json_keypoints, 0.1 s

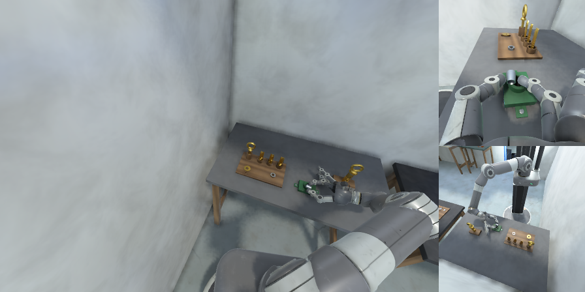R 573 -266 50, 37 87 -34, 92 -39 1, 25, tips 0 -25 176, 30 125 157, 0 23 178, -30 124 157. Base. Camera 19 167 907, 68 9 -73, 13 -99 0
{"arm": {"points": [528.9, -370.3, 90.6, 552.3, -257.9, 49.3, 593.5, -275.1, 49.9], "thumb": [0.0, -25.1, 176.0], "index": [30.3, 124.8, 156.9], "middle": [0.0, 22.8, 178.0], "ring": [-30.3, 124.0, 157.3]}, "base": [0.0, 0.0, 0.000]}

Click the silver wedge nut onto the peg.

{"arm": {"points": [528.8, -369.7, 90.9, 556.3, -259.0, 49.6, 589.4, -272.8, 50.0], "thumb": [0.0, -20.1, 176.0], "index": [30.3, 124.8, 157.0], "middle": [0.0, 17.8, 178.0], "ring": [-30.3, 124.3, 157.1]}, "base": [0.2, 0.0, 0.000]}
